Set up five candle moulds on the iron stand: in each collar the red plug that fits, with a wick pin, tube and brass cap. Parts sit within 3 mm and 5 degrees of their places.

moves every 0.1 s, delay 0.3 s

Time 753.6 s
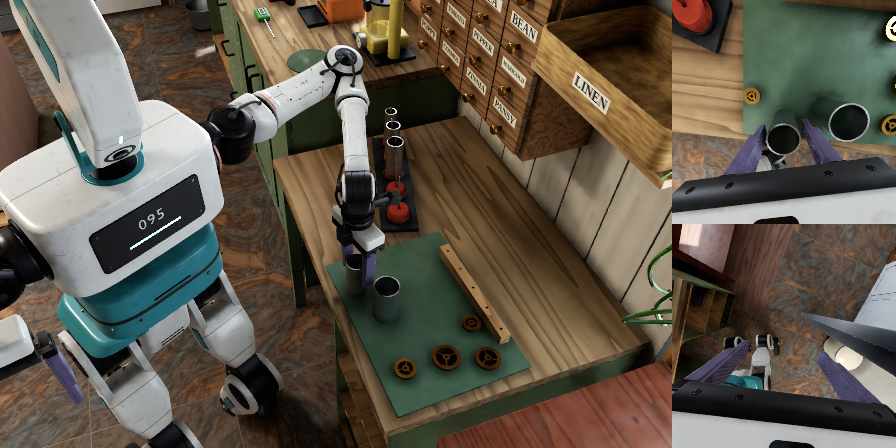C547 R392687338500600501415500448128e319634346 L507767462500600500555500416065e501678534

hold
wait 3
L500498500
L500491500500500500491
L501483500
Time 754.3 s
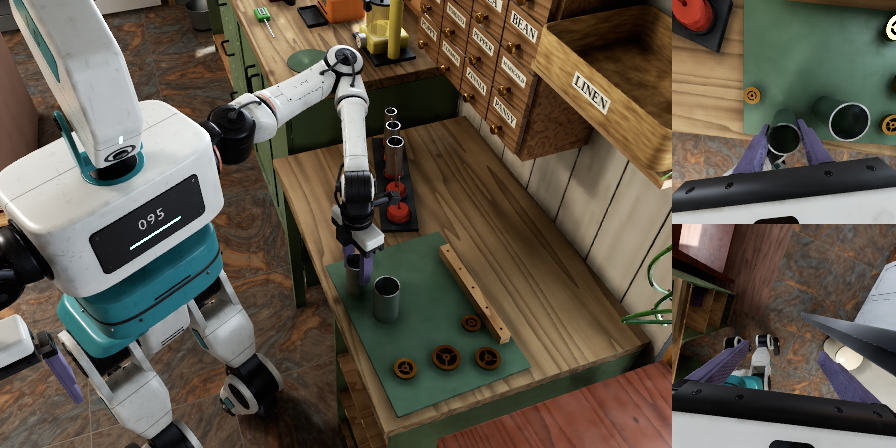C547 R392687338500600501415500448128e319634346 L507767462500600500555500416050e501678534

L501473500
L500467500
L499471500
L500480500
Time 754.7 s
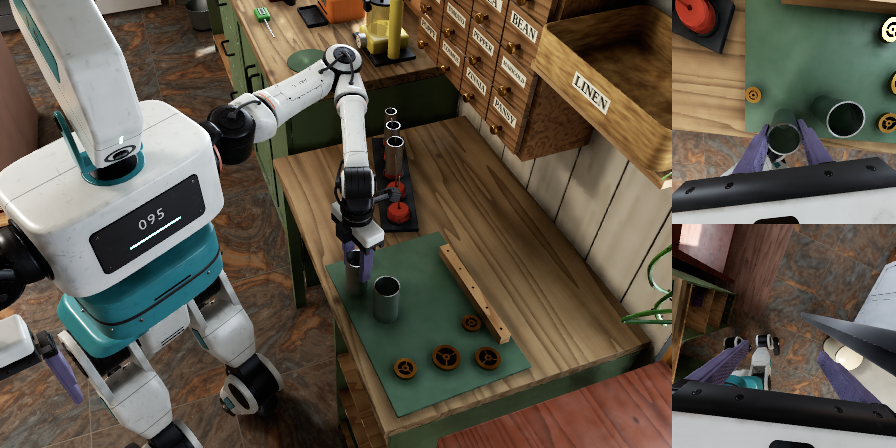C547 R392687338500600501415500448128e319634346 L507763462500600500555500416050e500678535

L500490500e500503501
hold
L500500500
hold
